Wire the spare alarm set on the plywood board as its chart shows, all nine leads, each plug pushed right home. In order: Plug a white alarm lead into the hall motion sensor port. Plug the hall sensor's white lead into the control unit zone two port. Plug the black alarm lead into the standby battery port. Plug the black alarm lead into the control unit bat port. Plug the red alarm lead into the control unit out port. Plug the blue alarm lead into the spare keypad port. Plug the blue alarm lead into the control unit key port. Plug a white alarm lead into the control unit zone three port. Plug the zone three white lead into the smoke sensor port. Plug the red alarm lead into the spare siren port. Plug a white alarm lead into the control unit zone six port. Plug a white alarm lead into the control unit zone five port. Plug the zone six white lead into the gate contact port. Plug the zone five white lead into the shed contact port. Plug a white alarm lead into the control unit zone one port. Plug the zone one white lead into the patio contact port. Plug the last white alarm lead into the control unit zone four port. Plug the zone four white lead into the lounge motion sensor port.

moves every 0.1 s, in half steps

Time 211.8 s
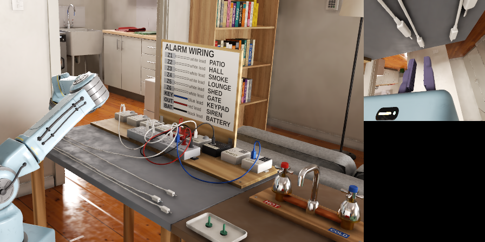C516 R373626665466586537426500433017e431571576

R489542510500490500500
R490546508500490500500
R494542506500492500500
R498536503e505528510
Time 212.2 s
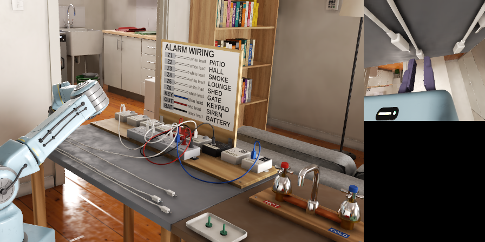C516 R371635667464587535431500428017e431577580

R500524500
R500516500
hold
hold
R502504501498500499483
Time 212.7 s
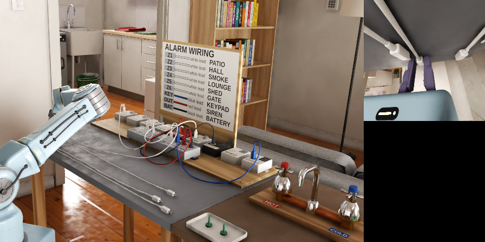C516 R371638667464586535431500427017e432579581

R502502501
hold
R502500501
hold
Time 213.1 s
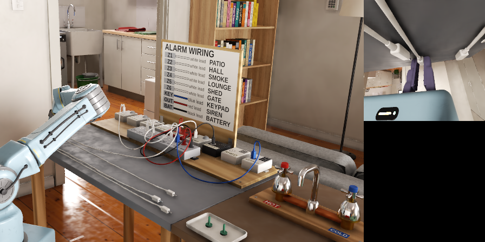C516 R371638667464587534431500427011e432579581

hold
hold
R501480498
R504456498501500498500
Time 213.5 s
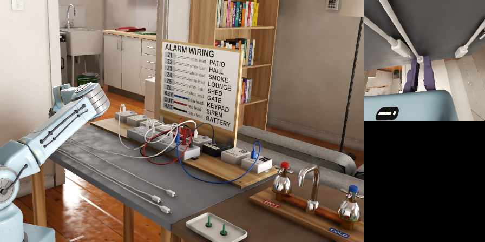C516 R371635667464587534431500427011e431579580

R514438492503498492500
R526434488501494487500
R540430483501492479500
R549432479501490472500e494446468
